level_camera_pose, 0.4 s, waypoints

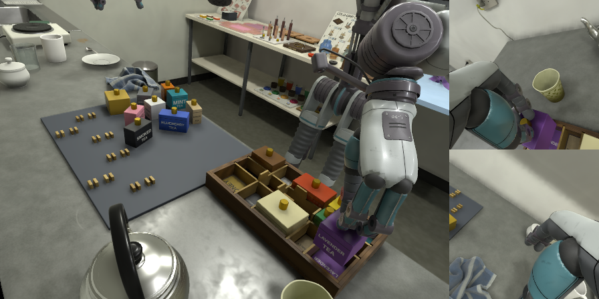R -342 177 1085, 0 100 0, -76 0 -64, 119, tips 21 -14 152, 30 130 154, 6 130 155. L 221 300 297, 0 100 -1, 7 1 100, 6, tips 21 -45 153, 34 -72 155, 9 -72 154. Base. Camera 1339, 6 56 82, 99 -10 0
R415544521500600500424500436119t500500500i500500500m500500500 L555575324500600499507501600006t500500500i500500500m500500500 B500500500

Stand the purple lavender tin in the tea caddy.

L555577324498600499506501600000t502491497i499506498m500503499
